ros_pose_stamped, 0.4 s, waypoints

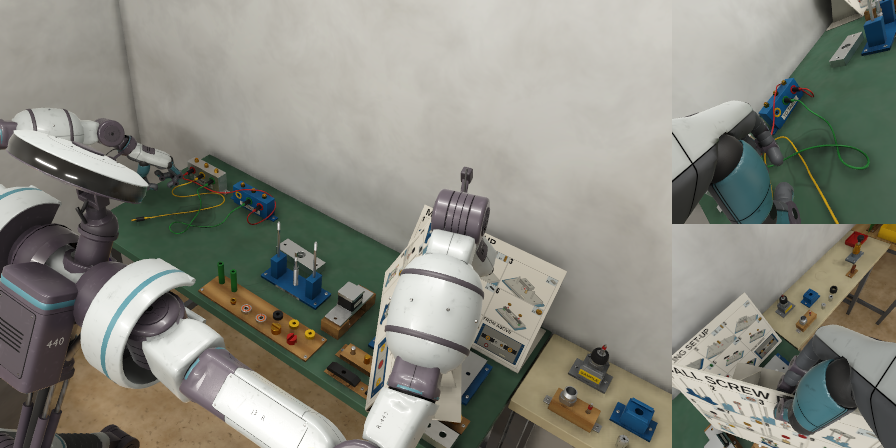R 517 -585 1285, 27 61 -75, 38 -78 -50, 0, tips 20 49 153, 29 65 153, 5 66 154. L 679 441 902, 8 -6 -99, -75 66 -11, 13, tips 24 -34 133, 26 -82 135, 9 -54 93. Base. Camera -432 -896 2150, 66 40 -63, 56 -83 6
right_pose: {position: {x: 0.5167, y: -0.5849, z: 1.2853}, orientation: {x: -0.924, y: -0.146, z: -0.192, w: 0.298}}
right_gripper: {position: 0.0000}
right_thumb: {thumb_x: 0.0203, thumb_y: 0.0492, thumb_z: 0.1527}
right_index: {index_x: 0.0290, index_y: 0.0653, index_z: 0.1531}
right_middle: {middle_x: 0.0046, middle_y: 0.0664, middle_z: 0.1538}
left_pose: {position: {x: 0.6794, y: 0.4414, z: 0.9024}, orientation: {x: -0.412, y: 0.910, z: -0.047, w: 0.025}}
left_gripper: {position: 0.0134}
left_thumb: {thumb_x: 0.0242, thumb_y: -0.0343, thumb_z: 0.1332}
left_index: {index_x: 0.0257, index_y: -0.0820, index_z: 0.1352}
left_middle: {middle_x: 0.0087, middle_y: -0.0541, middle_z: 0.0928}
base: {forward: 0.0000, left: 0.0000, turn_left: 0.000}

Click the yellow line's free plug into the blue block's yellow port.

right_pose: {position: {x: 0.5166, y: -0.5837, z: 1.2855}, orientation: {x: -0.924, y: -0.145, z: -0.190, w: 0.297}}
right_thumb: {thumb_x: 0.0272, thumb_y: 0.0931, thumb_z: 0.1286}
right_index: {index_x: 0.0279, index_y: 0.0392, index_z: 0.1391}
right_middle: {middle_x: 0.0065, middle_y: 0.0516, middle_z: 0.1459}
left_pose: {position: {x: 0.6516, y: 0.4467, z: 0.8974}, orientation: {x: -0.146, y: 0.989, z: -0.033, w: 0.005}}
left_gripper: {position: 0.0137}
left_thumb: {thumb_x: 0.0237, thumb_y: -0.0344, thumb_z: 0.1330}
left_index: {index_x: 0.0253, index_y: -0.0826, index_z: 0.1350}
left_middle: {middle_x: 0.0080, middle_y: -0.0536, middle_z: 0.0925}
base: {forward: 0.0000, left: 0.0001, turn_left: 0.000}
